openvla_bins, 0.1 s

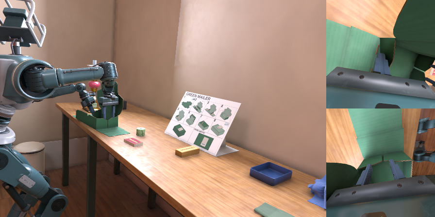R -340 48 1532, -6 98 21, -73 10 -67, 50. L -484 43 1719, 41 90 12, 68 -22 -70, 0. Base. Camera 1226, 8 -98 -19

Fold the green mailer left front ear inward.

128 128 128 128 128 128 113 117 123 137 125 130 141 0 128 128 128
